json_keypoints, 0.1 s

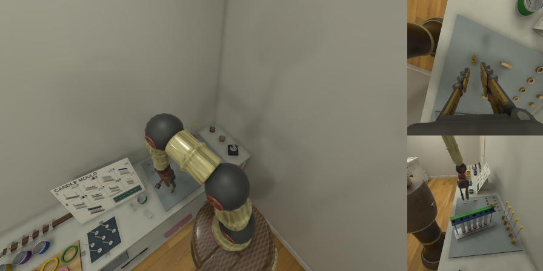R 465 108 94, 0 -1 -100, 90 43 -1, 28. Base. Camera 40 147 1057, 52 -39 -76, -60 -80 0
{"arm": {"points": [464.9, 109.5, 214.4, 442.9, 97.4, 94.6, 486.7, 118.1, 94.2]}, "base": [0.0, 0.0, 0.000]}

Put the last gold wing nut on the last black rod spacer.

{"arm": {"points": [455.5, 119.9, 193.5, 434.3, 107.0, 73.6, 475.8, 131.9, 73.4]}, "base": [-0.1, 0.0, 0.000]}
